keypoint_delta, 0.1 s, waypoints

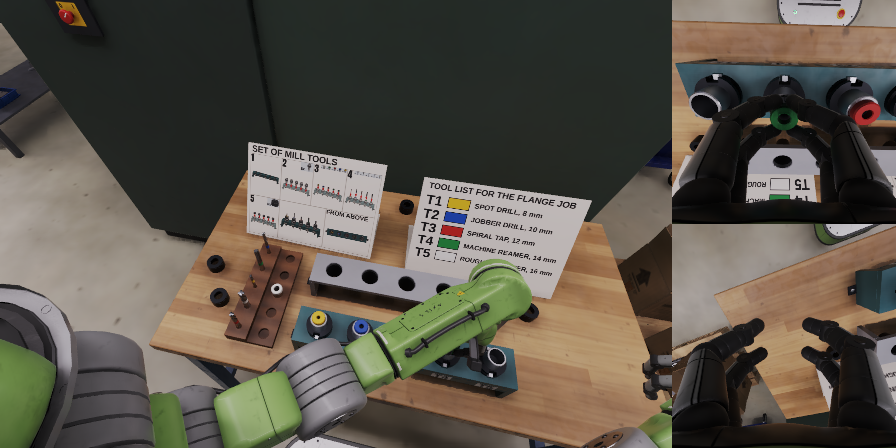R 596 643 123, -1 100 0, -88 0 48, 40, tips 19 -28 147, 18 28 147, -18 28 146, -18 -28 146. L 252 716 235, 0 100 0, -98 0 21, 2, tips 19 9 146, 18 -9 146, -18 -10 146, -18 11 145. Base. Camera 883, 0 79 62, 100 0 0

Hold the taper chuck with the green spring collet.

R499500500504501497496500502t500499499i500500500m500500500 L500508499504500501496500503t500498499i500503499m500503499r500497499 B500500500
